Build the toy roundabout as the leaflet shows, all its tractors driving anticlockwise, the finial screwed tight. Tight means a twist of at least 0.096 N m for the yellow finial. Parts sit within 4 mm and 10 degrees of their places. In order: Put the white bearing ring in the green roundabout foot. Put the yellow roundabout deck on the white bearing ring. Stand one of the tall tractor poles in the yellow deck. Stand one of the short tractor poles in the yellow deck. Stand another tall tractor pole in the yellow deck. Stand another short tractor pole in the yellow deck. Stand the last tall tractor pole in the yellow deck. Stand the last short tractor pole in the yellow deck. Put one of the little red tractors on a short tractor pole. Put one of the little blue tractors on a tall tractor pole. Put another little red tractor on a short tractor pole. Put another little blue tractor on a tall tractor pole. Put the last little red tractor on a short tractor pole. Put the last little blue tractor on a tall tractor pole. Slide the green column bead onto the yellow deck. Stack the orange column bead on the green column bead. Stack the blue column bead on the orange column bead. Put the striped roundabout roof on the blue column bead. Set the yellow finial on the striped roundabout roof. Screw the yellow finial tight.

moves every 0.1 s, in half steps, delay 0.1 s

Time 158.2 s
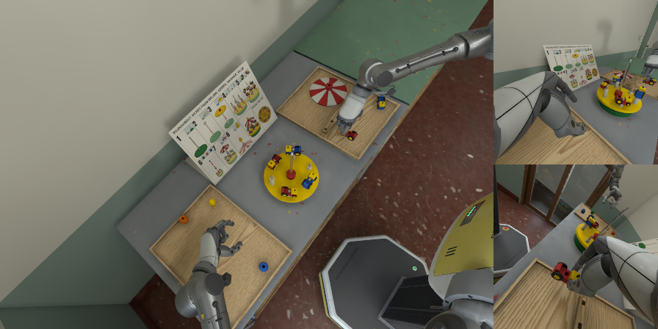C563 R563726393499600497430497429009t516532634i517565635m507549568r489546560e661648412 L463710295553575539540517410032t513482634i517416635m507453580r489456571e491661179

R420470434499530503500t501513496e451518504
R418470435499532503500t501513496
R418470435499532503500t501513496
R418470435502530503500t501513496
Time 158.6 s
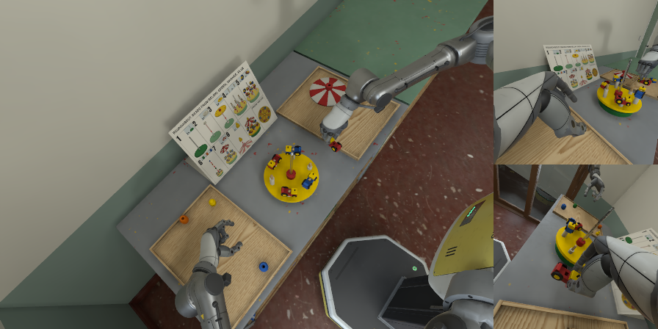C563 R546720379498600497416497446009t516532634i517565635m507549568r489546560e650653412 L463710295553575539540517410032t513482634i517416635m507453580r489456571e491661179

R422474437502530503500t501513496
R428482443501528502500t501513497
R453500461501518502500t501513497
R479516480501510502500t501513497
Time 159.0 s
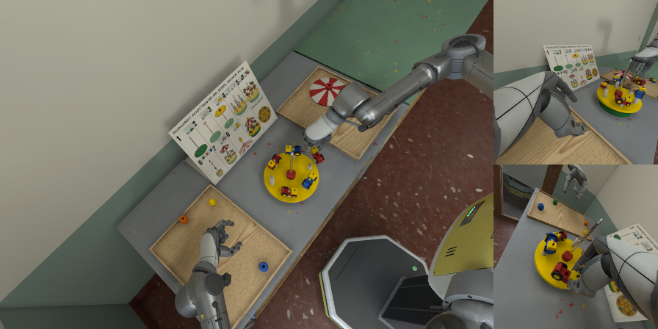C563 R530716367497600498407497464009t516532634i517565635m507549568r489546560e636664409 L462710295553575539540517410032t513482634i517416635m507453580r489456571e491661179

R496516493t501514496
Rt501514496
Rt501514496
Rt501513496
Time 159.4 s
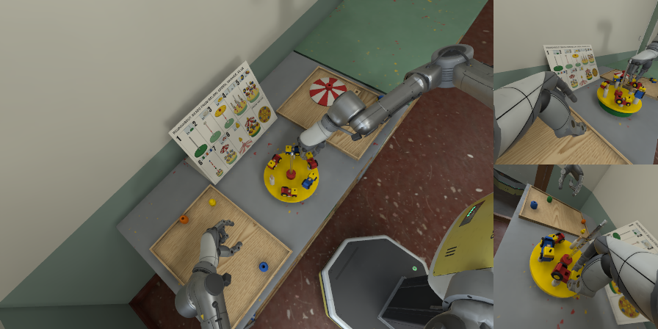C563 R528718365497600499406496467009t516532634i517565635m507549568r489546560e636667408 L463710295553575539540518410032t513482634i517416635m507453580r489456571e491661179

Rt501513496
Rt501513496
Rt501513496
Rt501513496
Rt501513497
Rt501513497
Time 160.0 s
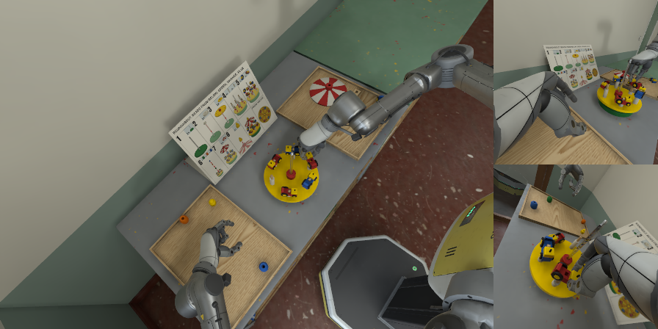C563 R528718365496600499406496467009t516532634i517565635m507549568r489546560e635667408 L463710295553575539540518410032t513482634i517416635m507453580r489456571e491661179

R502504499498498501500t501513497
R503510501t501514496
R503514501t501514496
R503514501500498500500t501514496
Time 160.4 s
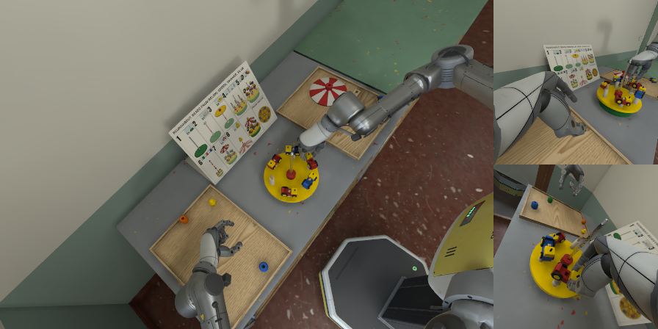C563 R528720365496600498406496466009t516532634i517565635m507549568r489546560e636668407 L462710295553575539540518410032t513482634i517416635m507453580r489456571e491661179

R502518499t501513496
R502522499t501513496
R503524501t501513496
R503522501t501513496
